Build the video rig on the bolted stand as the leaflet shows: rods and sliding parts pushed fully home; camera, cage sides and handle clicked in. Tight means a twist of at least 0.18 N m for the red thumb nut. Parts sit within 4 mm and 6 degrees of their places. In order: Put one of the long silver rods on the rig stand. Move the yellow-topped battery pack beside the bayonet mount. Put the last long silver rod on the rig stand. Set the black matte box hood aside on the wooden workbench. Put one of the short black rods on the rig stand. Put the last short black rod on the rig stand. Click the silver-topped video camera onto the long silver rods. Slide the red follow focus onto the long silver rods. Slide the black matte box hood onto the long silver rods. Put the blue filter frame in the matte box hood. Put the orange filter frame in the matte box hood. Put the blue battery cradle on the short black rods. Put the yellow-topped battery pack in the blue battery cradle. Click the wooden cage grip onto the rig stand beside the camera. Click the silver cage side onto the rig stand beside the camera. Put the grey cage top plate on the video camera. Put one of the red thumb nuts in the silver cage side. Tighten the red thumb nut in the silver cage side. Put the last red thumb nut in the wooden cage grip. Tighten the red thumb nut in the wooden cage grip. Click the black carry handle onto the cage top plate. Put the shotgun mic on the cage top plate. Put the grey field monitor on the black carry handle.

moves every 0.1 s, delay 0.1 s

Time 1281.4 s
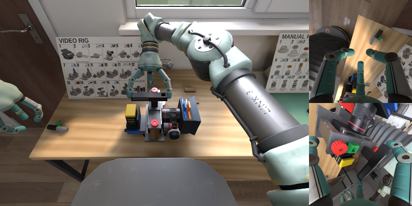C549 R495591338499571430499430429142t500399636i567534646m433535646e533540319 L399590309500600500423500564033t500524646i521487646m478488646e358534251 E499549

hold
hold
R502501495
R503503495
R503503495
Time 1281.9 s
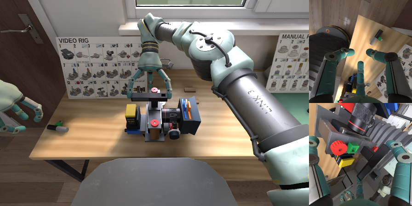C549 R495591337500571430499430429142t500399636i567534646m433535646e533540319 L399590309500600500423500564033t500524646i521487646m478488646e358534251 E499549

hold
hold
hold
hold
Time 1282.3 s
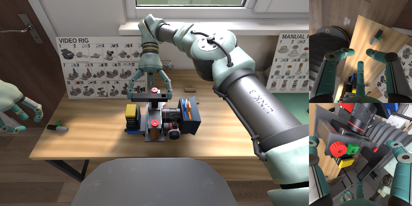C549 R495591337499571429499429429142t500399636i566534646m432535645e534541320 L399590309500600500423500564033t500524646i521487646m478488646e358534251 E499549

Ri506503500m493504499
Ri505503501m494503500
Rm495503500
Ri507504498m494503499
R501499497500500501500i504505498m498503499
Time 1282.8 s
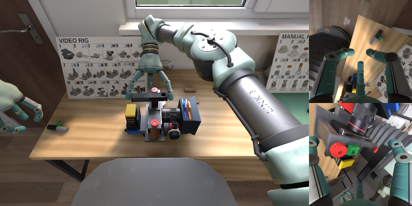C549 R495592337500571429499429429142t500399635i571537647m426539645e534541320 L399590309500600500423500564033t500524646i521487646m478488646e358534251 E499549

Rm500503500
Ri500503500
Rm502501501
R502499496i499501500
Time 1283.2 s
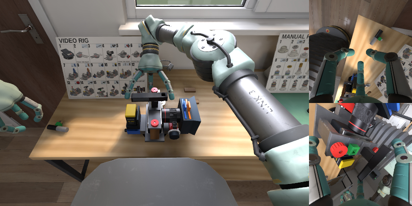C549 R495592337499571429499429429142t500399635i575542645m425542645e534541320 L399590309500600500423500564033t500524646i521487646m478488646e358534251 E499549

hold
hold
hold
R502489496
R502480496501500500500
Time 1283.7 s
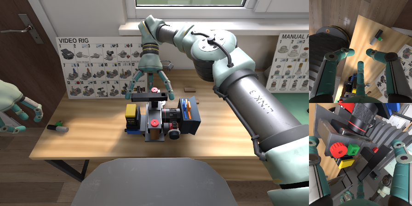C549 R495592337499571429500429429142t500399635i574543645m426542645e534541320 L399590309500600500423500564033t500524646i521487646m478488646e358534251 E499549

R504476494507499499500
R505479492513499499500
R506483491518500500500
R506486491521500501500e544488502
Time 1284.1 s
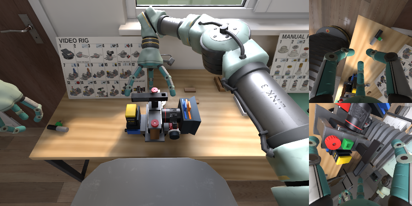C549 R496586336501575434499434425142t500399635i574543645m426542645e541535320 L399590309500600500423500564033t500524646i521487646m478488646e358534251 E499549

R505488491522500501500e539491500
R504489491522500500500e533492498
R504489491522500500500
R505489491522500500500
